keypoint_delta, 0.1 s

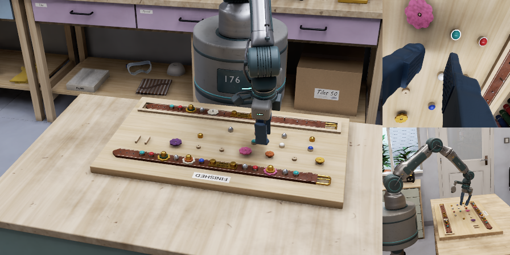R 177 807 1311, 7 97 25, 26 -26 93, 28. Camera 888, -2 51 86, 100 3 0

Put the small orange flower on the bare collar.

R516507470502500502501499502
